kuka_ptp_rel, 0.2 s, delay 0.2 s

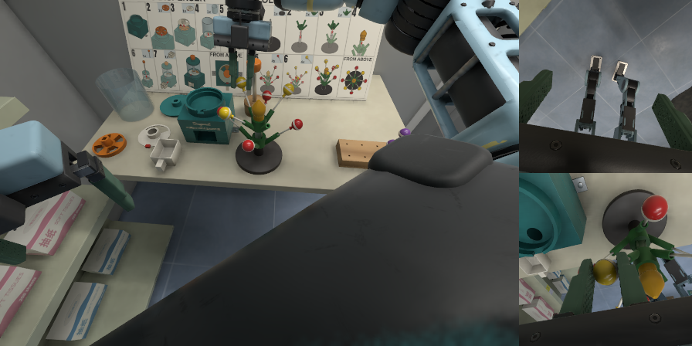R joints 130 38 -98 72 116 -95 74, 569 -243 187, -16 21 -96, -64 -77 -6, 25. L joints 146 33 -97 122 -63 85 -94, 363 104 221, 0 0 -100, 0 -100 0, 110. Torso joints 419. Base. Camera 168 -39 456, 48 -31 -82, -54 -84 0

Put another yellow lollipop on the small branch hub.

R: GRIP(36.9)
